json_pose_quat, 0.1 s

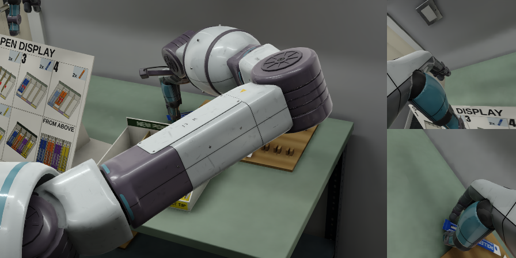R 851 -315 23, 1 1 -100, 96 28 2, 15, tips 21 34 153, 23 83 155, 9 55 93. L 783 6 322, 0 0 -100, -100 0 0, 119, tips 22 14 152, 30 -130 154, 6 -130 154. Base. Camera -589 -543 852, 85 10 -52, 9 -99 -5
{"right": {"position": [0.851, -0.315, 0.023], "rotation": [0.003, 0.599, 0.801, 0.007], "gripper": 0.015, "thumb": [0.021, 0.034, 0.153], "index": [0.023, 0.083, 0.155], "middle": [0.009, 0.055, 0.093]}, "left": {"position": [0.783, 0.006, 0.322], "rotation": [0.000, 0.707, -0.707, 0.000], "gripper": 0.119, "thumb": [0.022, 0.014, 0.152], "index": [0.030, -0.130, 0.154], "middle": [0.006, -0.130, 0.154]}, "base": [0.000, 0.000, 0.000]}

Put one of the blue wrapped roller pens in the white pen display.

{"right": {"gripper": 0.009, "thumb": [0.021, 0.039, 0.153], "index": [0.023, 0.078, 0.155]}, "left": {"position": [0.783, 0.006, 0.321]}}
